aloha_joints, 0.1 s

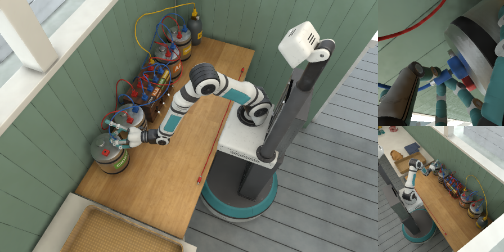R joints -37 41 116 19 -63 -99, 656 365 229, 93 35 -10, -35 93 -3, 14, tips 0 -13 145, 110 -36 130, 7 14 144, -9 13 144, -100 -33 140. Torso joints 667. Base. Camera 66 807 1395, 20 -48 -86, -93 -38 0
[-0.651, 0.722, 2.022, 0.326, -1.093, -1.721, 0.09, 0.000, -0.013, 0.145, 0.110, -0.036, 0.130, 0.007, 0.014, 0.144, -0.009, 0.013, 0.144, -0.100, -0.033, 0.140, 0.667, 0.000, 0.000, 0.000]

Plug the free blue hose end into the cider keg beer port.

[-0.649, 0.731, 2.020, 0.322, -1.099, -1.714, 0.09, 0.000, 0.018, 0.118, 0.112, -0.036, 0.128, -0.006, -0.012, 0.124, 0.007, -0.012, 0.123, -0.102, -0.033, 0.139, 0.667, 0.000, 0.000, 0.000]
